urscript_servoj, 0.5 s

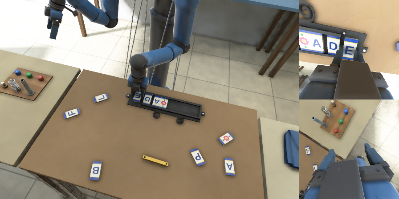R joints 15 0 142 0 -113 10, 435 -311 216, 46 -13 -88, -41 -91 -8, 94. L joints -4 -15 124 0 -109 30, 332 198 33, 0 0 -100, 44 -90 0, 36. Torso joints 733. Base. Camera 814 622 843, -49 -35 -80, -64 76 6
servoj([0.2596, -0.0006, 2.4783, -0.0033, -1.9806, 0.1806]) # right
rq_move(0) # right
servoj([-0.0681, -0.2633, 2.1677, 0.0001, -1.9062, 0.5245]) # left
rq_move(158) # left
set_torso([0.733])
set_base([0.000, 0.000, 0.0000])

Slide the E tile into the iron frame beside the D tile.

servoj([-0.0651, -0.2749, 2.1430, 0.0007, -1.8672, 0.5109]) # left
rq_move(185) # left
set_base([0.000, 0.000, -0.0001])
